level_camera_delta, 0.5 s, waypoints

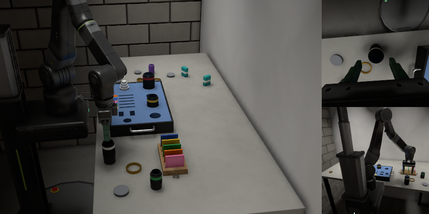R -209 763 1182, 0 100 0, -13 0 99, 66. Base. Camera 903, 0 49 87, 100 1 0

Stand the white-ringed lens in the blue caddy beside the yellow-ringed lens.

R500565502501500499500 B500500500
